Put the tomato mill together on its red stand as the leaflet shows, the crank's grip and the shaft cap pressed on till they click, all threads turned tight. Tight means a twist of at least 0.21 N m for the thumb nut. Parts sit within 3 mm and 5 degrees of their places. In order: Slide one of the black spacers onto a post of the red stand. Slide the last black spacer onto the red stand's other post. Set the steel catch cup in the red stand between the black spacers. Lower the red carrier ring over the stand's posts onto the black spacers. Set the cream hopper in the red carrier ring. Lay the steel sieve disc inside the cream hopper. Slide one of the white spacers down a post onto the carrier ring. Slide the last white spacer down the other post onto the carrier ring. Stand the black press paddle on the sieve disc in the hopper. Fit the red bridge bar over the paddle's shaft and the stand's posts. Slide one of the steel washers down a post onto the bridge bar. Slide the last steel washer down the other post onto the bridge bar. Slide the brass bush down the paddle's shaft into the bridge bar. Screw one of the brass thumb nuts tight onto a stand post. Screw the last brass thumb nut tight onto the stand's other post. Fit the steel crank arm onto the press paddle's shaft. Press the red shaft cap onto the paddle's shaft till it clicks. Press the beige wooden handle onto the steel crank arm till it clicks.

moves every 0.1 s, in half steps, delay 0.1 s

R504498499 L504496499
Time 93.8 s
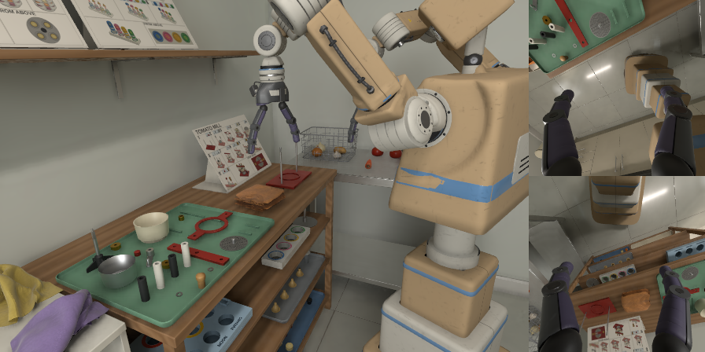C519 R574557494500600500422500437126t500426646i500574647e628480513 L504550448500600500578500563126t500575646i500426647e517477394

R504492499e491506505 L504492499e514482502
R504478499e478508515 L504478499e535454503
R504464499e473502520 L504462499e531444503
R504460499e477488512 L504456499e512450502
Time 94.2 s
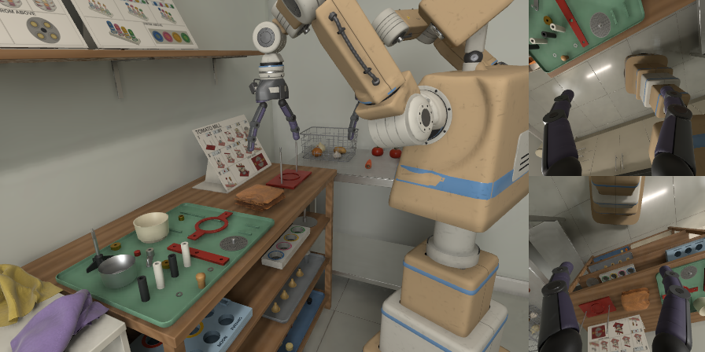C519 R574554494500600500422500437126t500426646i500574647e627481514 L504547448500600500578500563126t500575646i500426647e521473394

R504468499e486480502 L502466500e498466502
R504482497 L502482500
R504494499
L504496499
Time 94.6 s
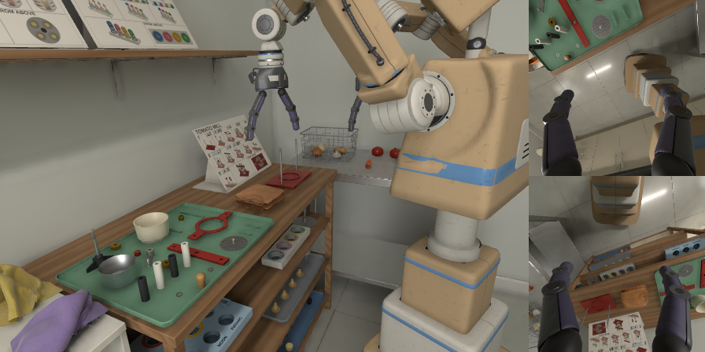C519 R574549494500600500422500437126t500426646i500574647e624478516 L504542448501600500578500563126t500575646i500426647e523465394

hold
hold
hold
Re505490493
Re514476486
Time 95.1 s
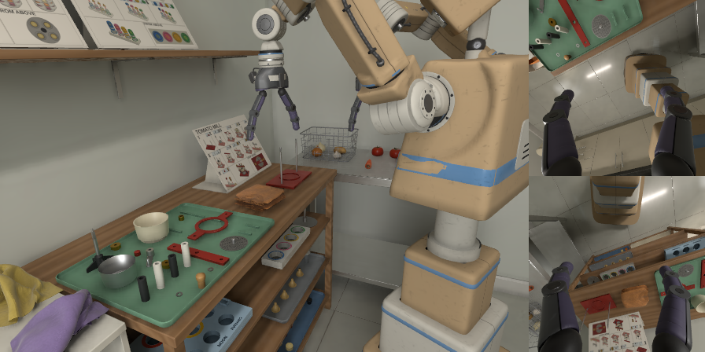C519 R575549494500600500422500437126t500426646i500574647e624478516 L504542448500600500578500563126t500575646i500426647e523465394

Re519472481
Re521472479
hold
hold
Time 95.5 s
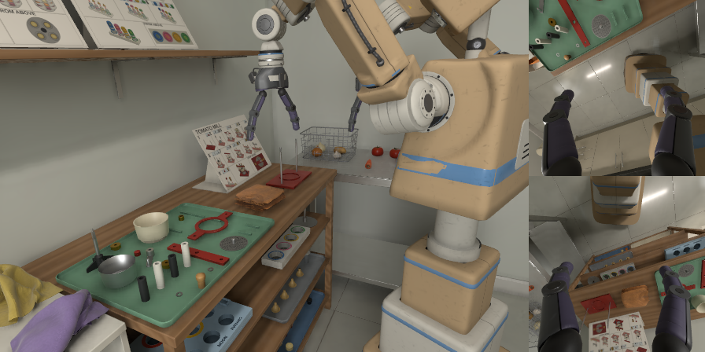C519 R574549494500600500422500437126t500426646i500574647e628472513 L504542448500600500578500563126t500575646i500426647e523465394

hold
hold
B499501497
B497502490
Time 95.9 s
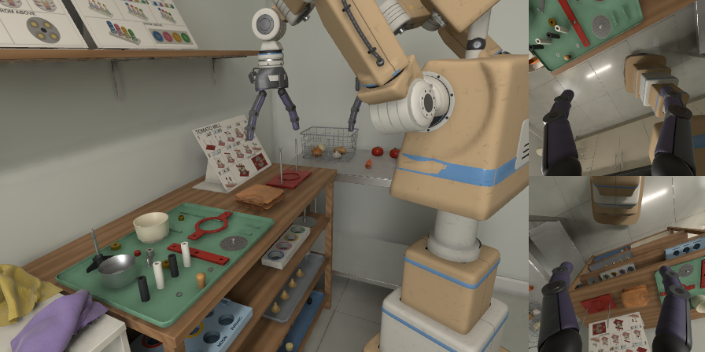C519 R574549494500600500422500437126t500426646i500574647e628472512 L504542448500600500578500563126t500575646i500426647e523465394

B495505481
B493507472
B491509464
B489511457
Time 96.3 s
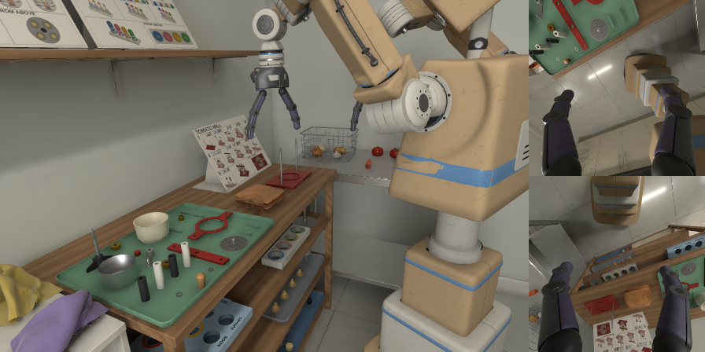C519 R577549494500600500419500441126t500426646i500574647e632472509 L504542451500600500581500558126t500575646i500426647e520465396

B486513448
B485515441
B484516436
B482518431
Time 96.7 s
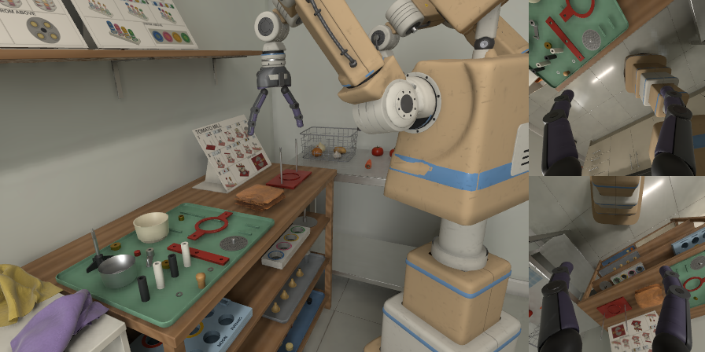C519 R584549492500600500411500454126t500426646i500574647e641472499 L506542461500600500589500546126t500575646i500426647e514465404

B481519425
B480521420
B479521417
B479521417
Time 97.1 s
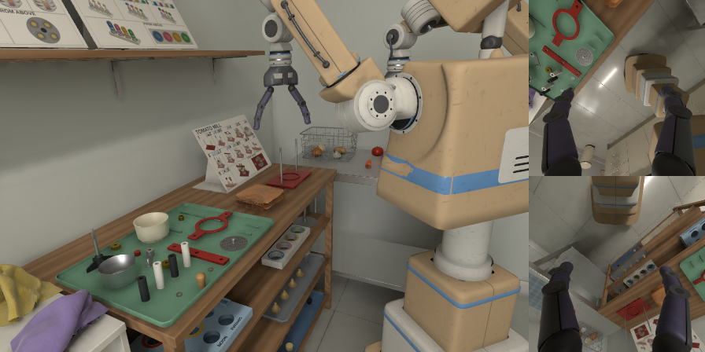C519 R595549488500600500403500474126t500426646i500574647e651472483 L511542474500600500597500526126t500575646i500426647e506465417

B479523414
B479523415
B479521417
B479521419
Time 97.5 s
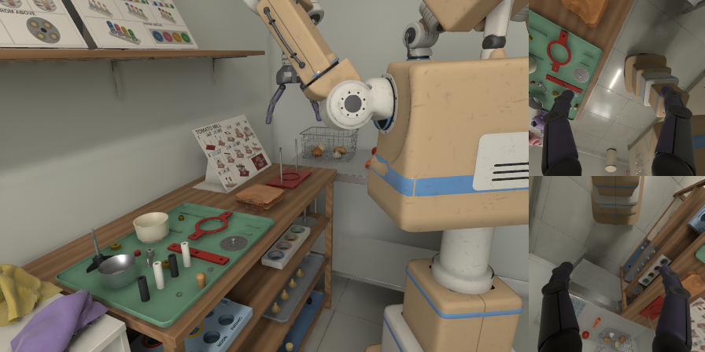C519 R605549481500600500400500499126t500426646i500574647e658472462 L521542488500600500600500501126t500575646i500426647e502465434

B480521420
B481520424
B482518429
B483517433
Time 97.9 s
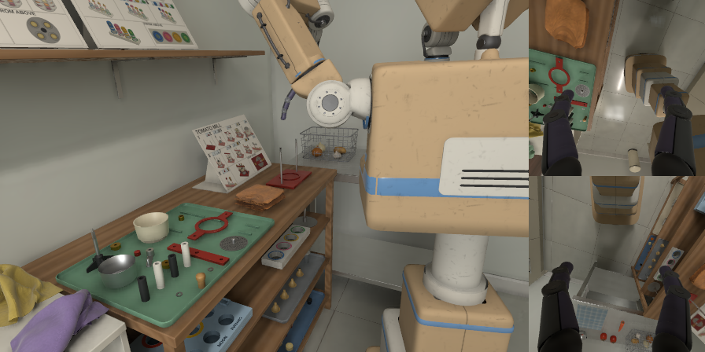C519 R612549471500600500402500522126t500426646i500574647e660472441 L532542498500600500597500478126t500575646i500426647e502465450

B485515440
B487514447
B488512453
B490510461
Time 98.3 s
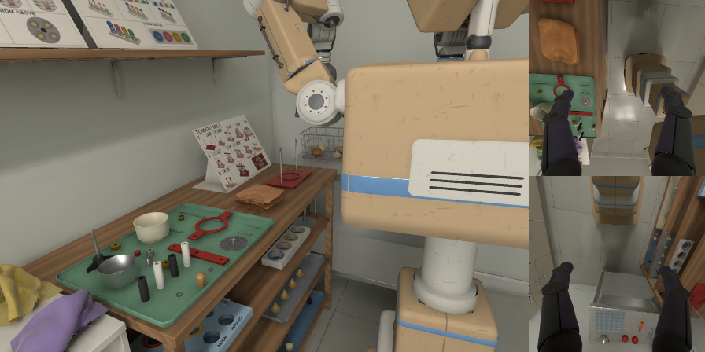C519 R617549463500600500408500539126t500426646i500574647e658472425 L543542504500600500592500460126t500575646i500426647e504465463

B492508469
B494505478
B496503487
hold
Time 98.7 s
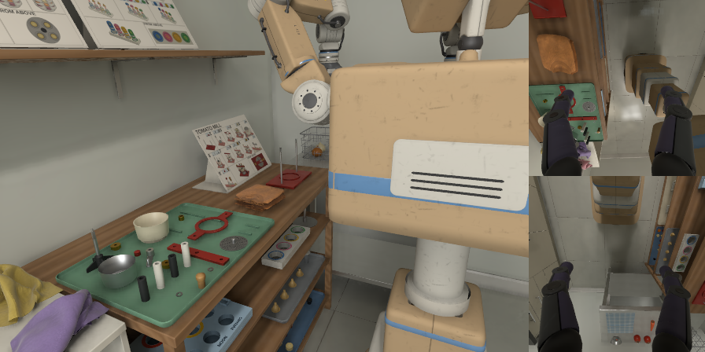C519 R618549459500600500412500548126t500426646i500574647e656472416 L548542506500600500588500452126t500575646i500426647e506465469

hold
hold
hold
hold
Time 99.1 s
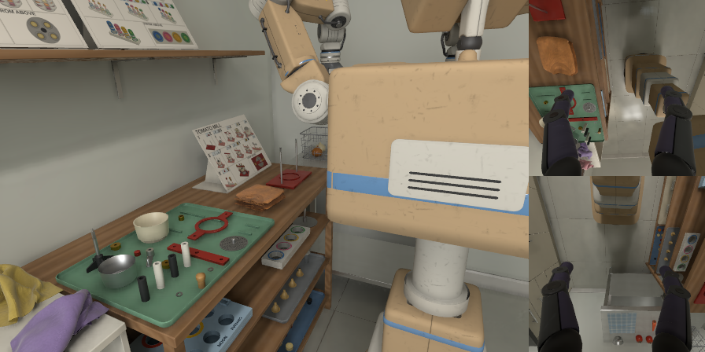C519 R618549459500600500413500549126t500426646i500574647e656472416 L549542507500600500587500451126t500575646i500426647e506465469

Lt500492500i500508500
Lt500488500i500512500
Lt500489500i500511500
Lt500492500i500511500
